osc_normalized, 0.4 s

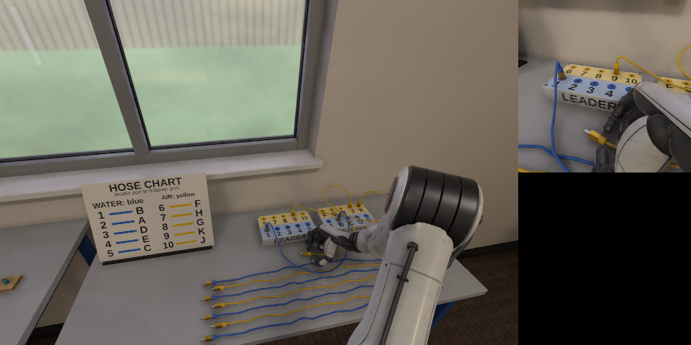R 564 -156 4, 1 53 -85, 100 -3 -1, 13, tips 23 42 155, 25 90 157, 9 63 96, -14 60 85, -31 57 77. Base. Camera 29 139 775, 82 -15 -56, -18 -98 0

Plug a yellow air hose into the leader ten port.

[0.004, -0.015, 0.018, 0.000, 0.000, 0.000, 0.86, -0.001, 0.006, 0.001, 0.006, -0.007, -0.005, 0.000, -0.003, 0.045, 0.001, -0.014, 0.042, 0.000, 0.006, 0.007, 0.000, 0.000, 0.000]
